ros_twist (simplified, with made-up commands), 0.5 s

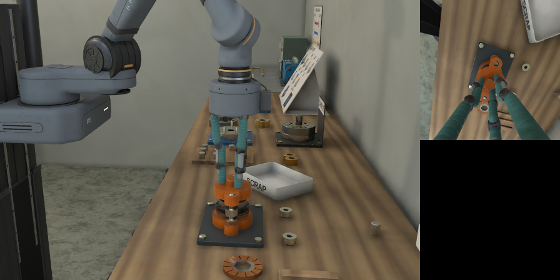R 510 -166 959, 0 0 -100, 50 86 0, 29. Base. Camera 549 -1053 1295, -9 96 -28, 100 10 0

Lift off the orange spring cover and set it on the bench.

twist: {linear: {x: -0.044, y: -0.088, z: 0.078}, angular: {x: 0.00, y: 0.00, z: 0.00}}
gripper: {position: 0.000}
cmd_vel: {linear: {x: 0.000, y: 0.000}, angular: {z: 0.000}}
